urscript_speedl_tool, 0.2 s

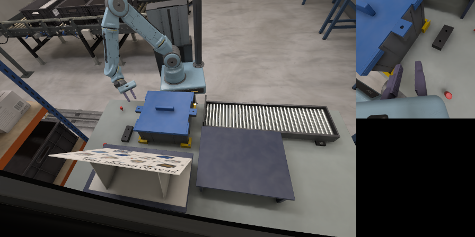R -367 682 660, 42 60 -68, -85 1 -52, 27. Base. Camera 813, -9 80 59, 99 12 0

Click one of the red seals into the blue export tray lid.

speedl(in_tool([-0.185, 0.107, -0.071, -0.58, -0.02, 0.44]), a=5)
rq_move(158)
set_base([0.000, 0.000, 0.00])
